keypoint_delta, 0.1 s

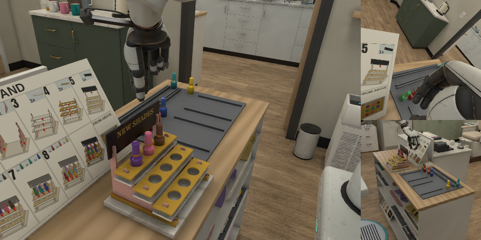R -93 294 682, 2 100 1, -14 -1 99, 21, tips 22 45 177, 34 87 178, 9 88 178, -14 57 94, -30 55 85. Base. Camera 509, 2 49 87, 100 -4 0

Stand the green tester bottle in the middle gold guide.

R494513528504500497488500503t500499500m500500500r500500500l500500500 B500500500
